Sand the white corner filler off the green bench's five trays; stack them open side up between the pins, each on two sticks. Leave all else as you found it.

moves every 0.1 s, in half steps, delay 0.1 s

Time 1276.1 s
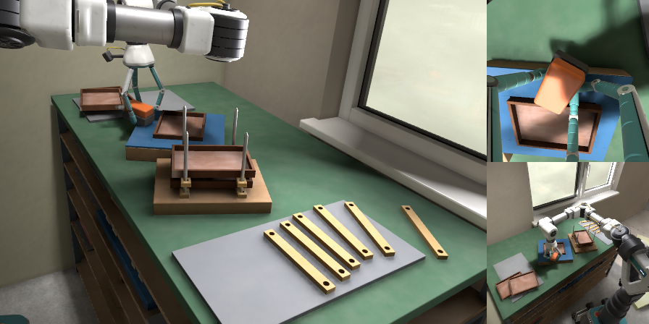C525 R437601532507600496541501591035t500458698i505514694m497514693e490529468

R534416499500504498500
R568430502498510498500
R601458503496514496500
R625482505496518496500
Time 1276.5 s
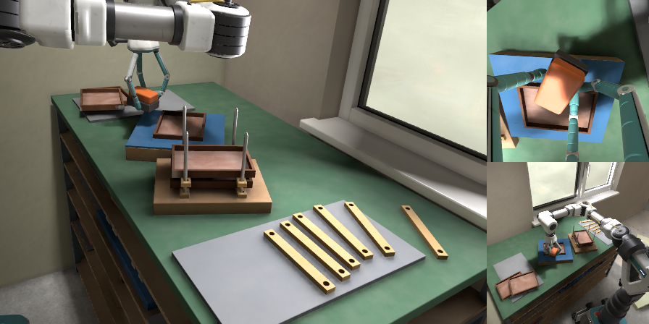C525 R442590532508600496543500590035t500458698i505514694m497514693e491526466

R635492506495518494500
R637494506495518494500
R637496506495518494500
R637498506495520494500
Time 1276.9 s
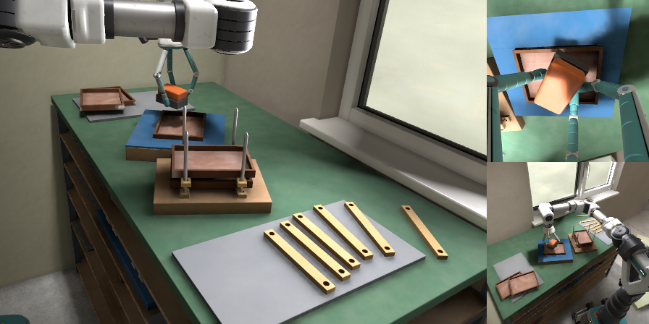C525 R463588533509599492552502585035t500458698i505514694m497514693e494522458

R637498506495520494500
R637500506495518494500
R635502506495518494500
R635508506495518492500
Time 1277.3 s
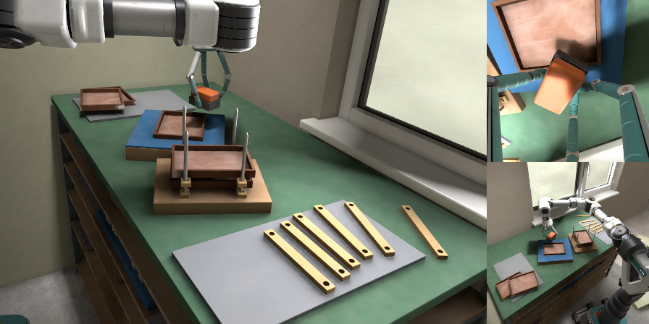C525 R486588534510599488561503579035t500458698i505514694m497514693e495521455

R635514506495520492500
R631526506495520492500
R625542505495518494500i485482491m511477492
R605568503496516496500e486522543
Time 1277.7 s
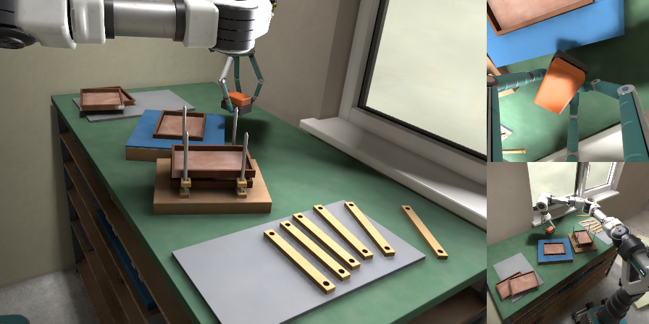C525 R509591536511598484570504571035t500458698i505514694m497514693e494522458

R580588501496512496500
R548594502
R522590500
R506572497
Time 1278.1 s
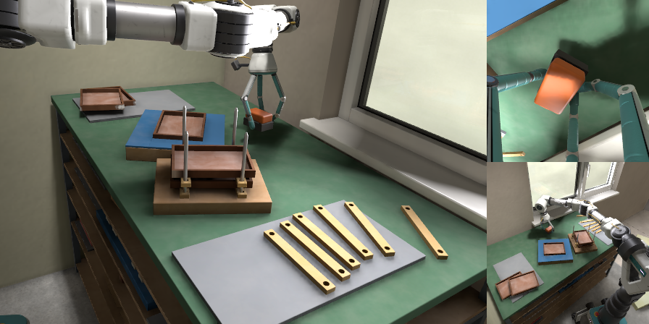C525 R524604536511597480575505566035t500458698i505514694m497514693e492526464

R500550496
R498526496
hold
hold
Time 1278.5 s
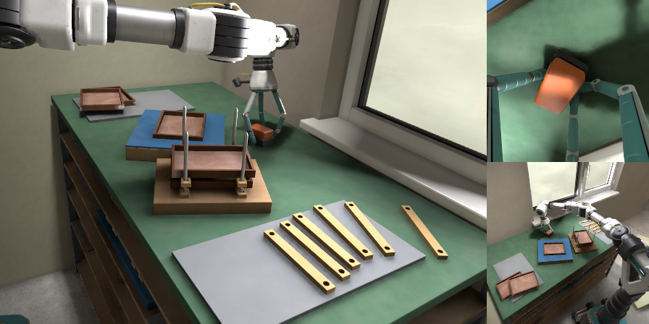C525 R526615536512597480575505565035t500458698i505514694m497514693e491528465

hold
Rt499526495i488487493m509483494
R496498496t500509499i496495498m503494498
R496496496t500499500i501500500m499500500
R496494496t500499500i501500500m499500500
Rt500498500i502500500m499500500
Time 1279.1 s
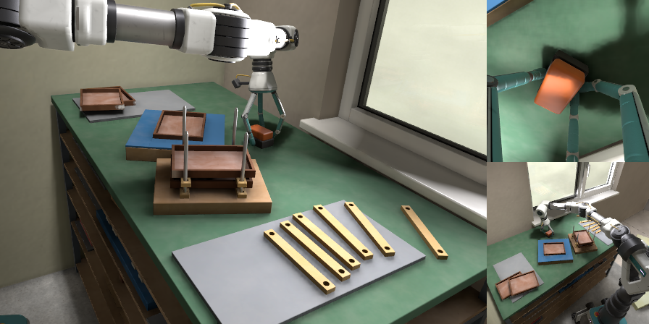C525 R525615536512597480575505566038t500456698i506515694m496515694e491528465

R498492496t500499500i502501500m498501500
R498486496t500495500i509503501m491502501
R498478496t500488500i524507503m475507504
R498468498t500485501i531510504m467510505
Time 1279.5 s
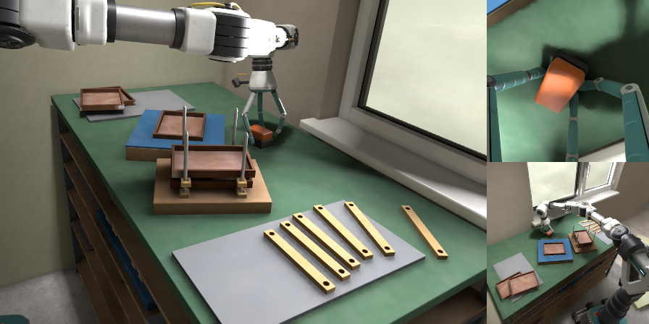C525 R525614536512597480575504566047t500451698i513517695m489517694e491528465

R498460498i526508503m472508504
R498468498t500497501i515504502
Rt500502500m494501500
Rt500503500m497500500
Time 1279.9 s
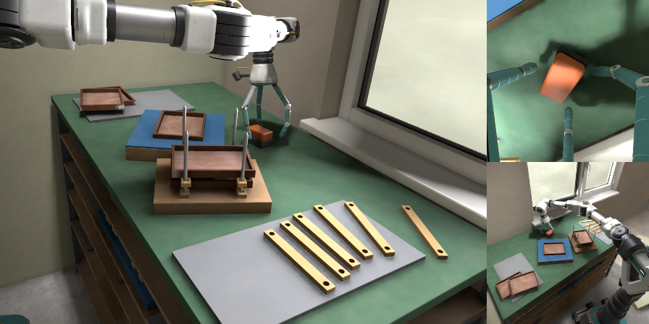C525 R525609536512597480575504565095t500439700i543526699m457526700e492527464

R498494498t500504500i501500500
Rt500504500
Rt500504500
R496486498t500504500i495497500m505497500
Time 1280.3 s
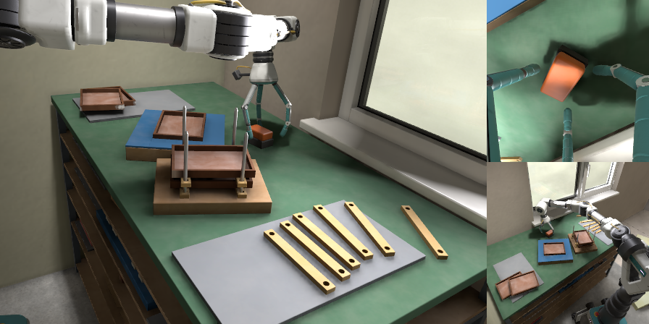C525 R525608536512597480575504565094t500444699i545526700m455526699e492527464

R496466498t500509500i490494500m510494500
R497446494502506500500t500512500i490494500m510494500
R497430488504516500500t500512500i490494500m510494500
R498436480508526499500t500512500i490494500m511494500
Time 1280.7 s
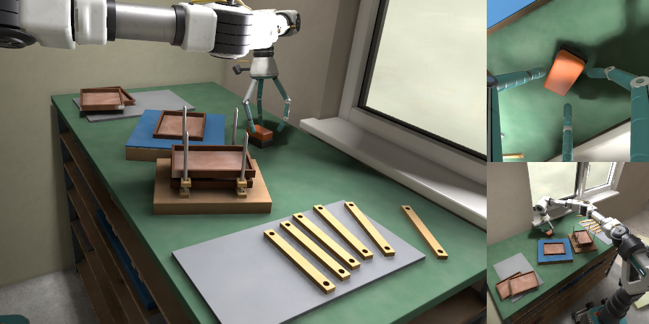C525 R525603536511597480576504564071t500456699i535520700m465520700e492526463

R496454474512536501500t500512500i490494500m511494500
R496476472514544503500t500512500i495497500m505498500
R497490468514548503500t500505500i496497500m504498500
R497494470514548503500i499499500m501499500
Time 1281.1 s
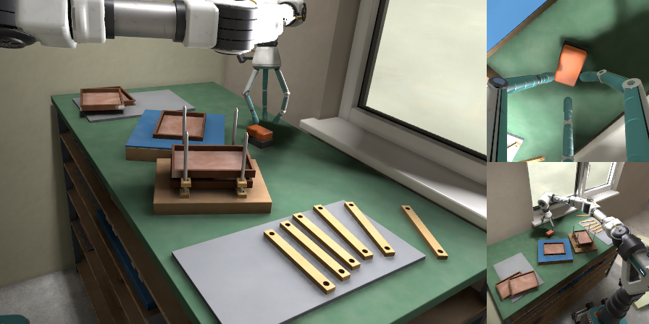C525 R524597533507599485588501548045t500471700i525515700m475515700e494522458

R495496468514548503500t500505499i491495498m509494498
R495494468514548503500t500502500i499500500m501499500
R493494468514548503500t500505499i494497499m505497499
R495494468514548503500t500499501i503502501m496502501
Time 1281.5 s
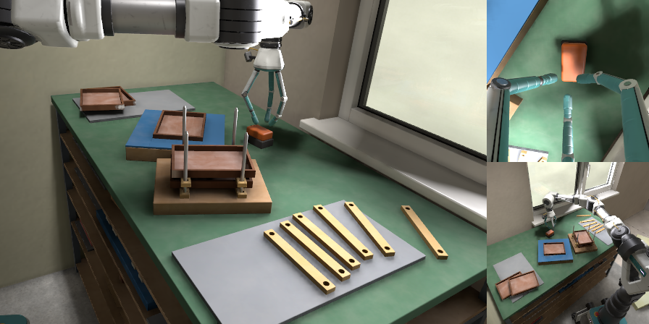C525 R524596528503600491598499522035t500474699i520512699m480511699e496518449

R495496470514546503500
R496496472512540501500e505486461
R494496480508530501500m499501500
R495496486506520501500
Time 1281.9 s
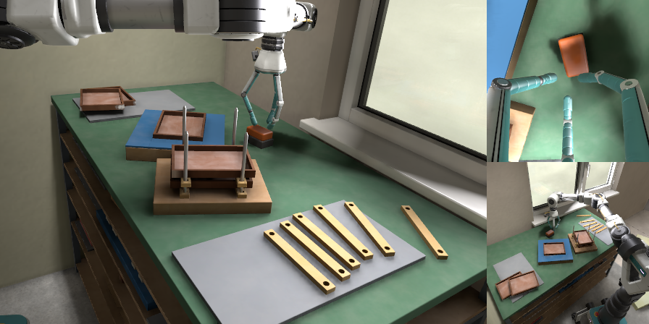C525 R523596524501600498600499497039t500473700i522513700m477513699e497513440

hold
hold
hold
hold
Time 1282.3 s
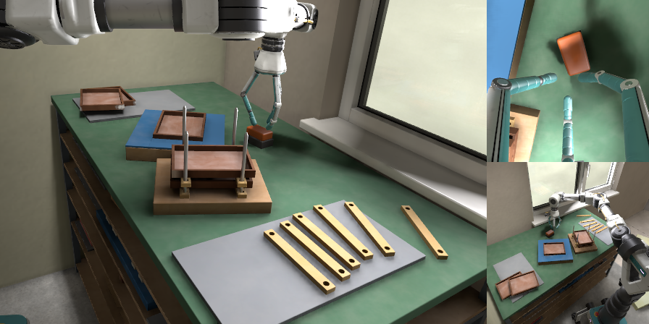C525 R523596524500600500600500490039t500473700i522513700m477513699e497513437

B500500497
B500501487
B500502473
B499503459
B499503447
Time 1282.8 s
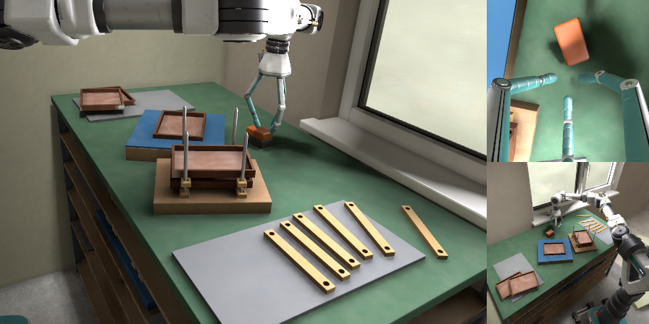C525 R527596517500600500599500486039t500473700i522513700m477513699e498513431

B498504437
B498505430
B498505426
B499505425
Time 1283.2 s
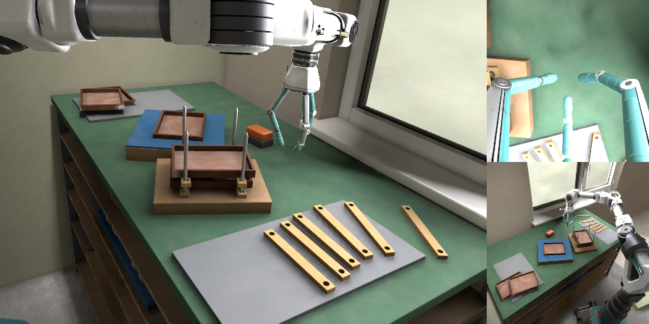C525 R541596483500600500595500469039t500473700i522513700m477513699e497513404

B499504427
B499504433
B499504441
B499503452
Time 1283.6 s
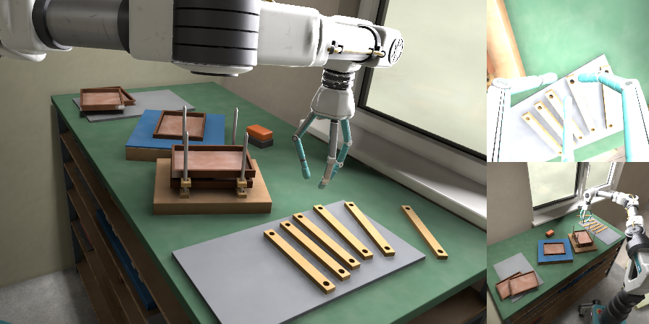C525 R550596441500600500586500449039t500473700i522513700m477513699e491513373

B499502464
B499501478
hold
hold
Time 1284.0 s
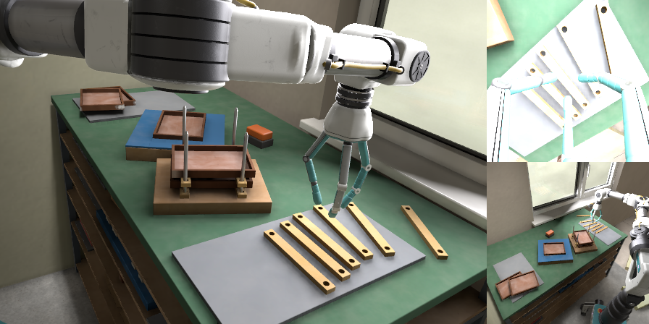C525 R551596418500600500580500440040t500473700i522513700m477513699e484513358

hold
hold
hold
R494496497500506500500
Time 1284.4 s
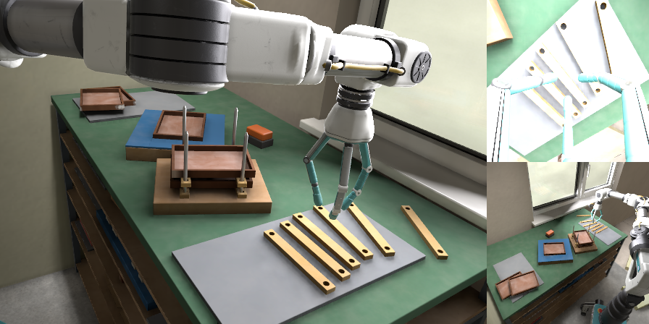C525 R551596418500600500580500440040t500473700i522513700m477513699e484513357

R491498495500514500500
R487498489500526500500
R485500485500536500500
R482500482500542500500
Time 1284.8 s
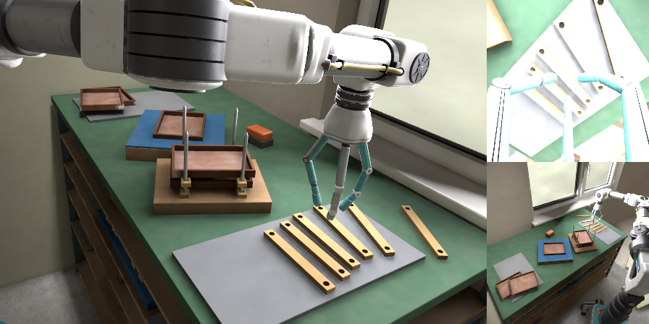C525 R550596417500600500574500433040t500473700i522513700m477513699e484512357

R480500482500546500500
R480500482500548500500
R480500482500548500500
R480500482500548500500
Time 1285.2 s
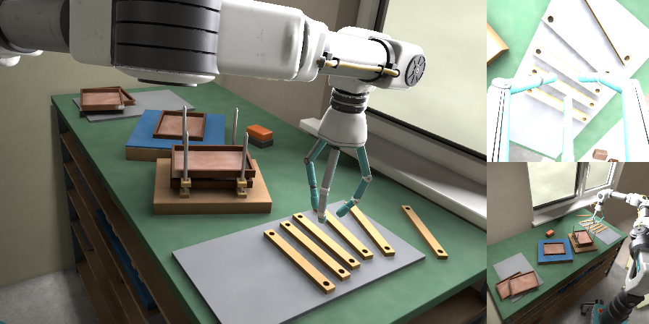C525 R547597414500600500554500416040t500473700i522513700m477513699e482510354

R480500482500550500500
R480500482502550500500
R480502482502550500500
R480500480500548500500e491496487
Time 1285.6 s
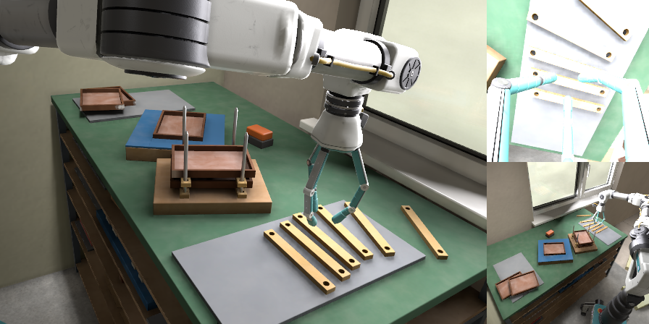C525 R545598411500600500529500404040t500473700i522513700m477513699e480508351

R480500480500548500500e493500489
R480500482500548500500
R480500482500548500500
R480500482500548500500
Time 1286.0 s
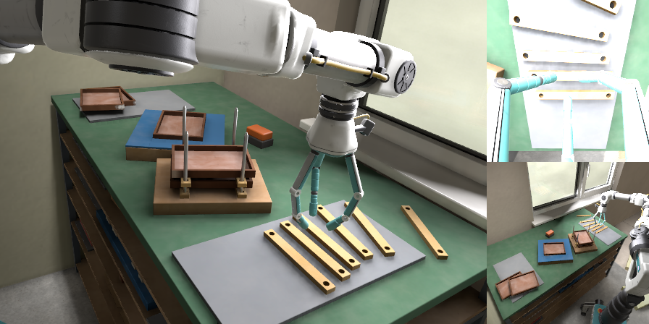C525 R542598408500600500501500400040t500473700i522513700m477513699e478506348

R478502482500548500500
R480502480500550500500
R480500480500550500500
R480500482500550500500
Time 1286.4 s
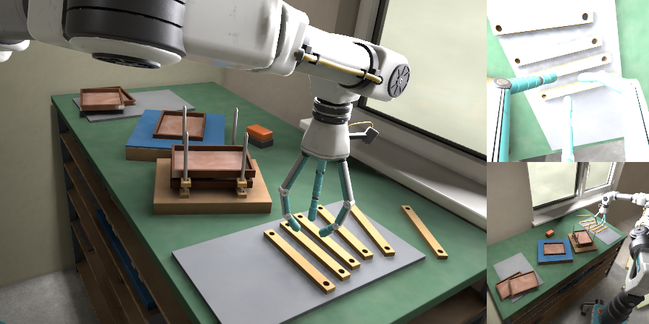C525 R539599405500600500473500404040t500473700i522513700m477513699e475504345

R480500482500548500500
R480500482500548500500e491498489
R480500480500548500500
R480500480500550500500
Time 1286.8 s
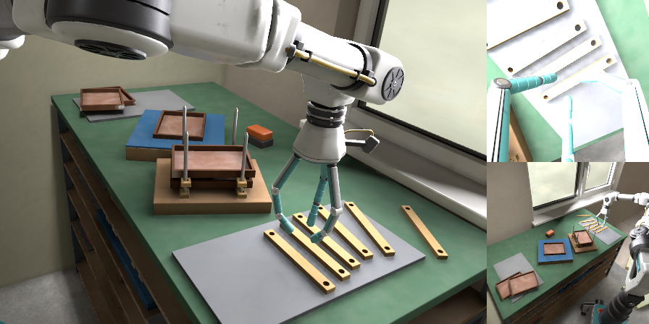C525 R536599402500600500448500415040t500473700i522513700m477513699e473501343

R480500482500548500500
R480502484500546500500
R482500484500542500500
R485500485500534500500
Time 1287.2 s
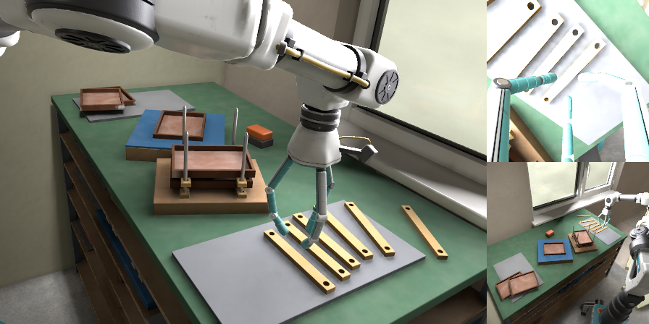C525 R533600399500600500427500432040t500473700i522513700m477513699e471499341

R489500489502526500500
hold
R496498496500508500500
hold
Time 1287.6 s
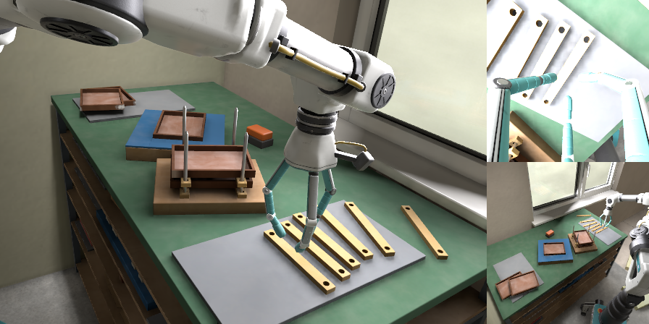C525 R532600397500600500418500443040t500473700i522513700m477513699e469498339

R496496500
hold
hold
R500512500500502500500
R502528502
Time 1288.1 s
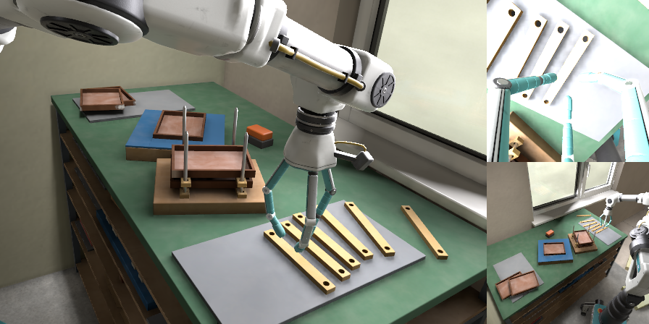C525 R532600397500600500417500444040t500473700i522513700m477513699e469498340

R502544504500504500500
R502552502500504500500
R500546502e517526513
R498536500
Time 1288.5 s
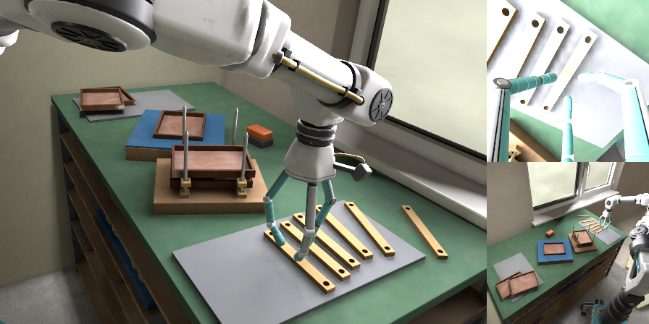C525 R533607398500600500416500445040t500473700i522513700m477513699e471499341

R498520500
hold
hold
hold
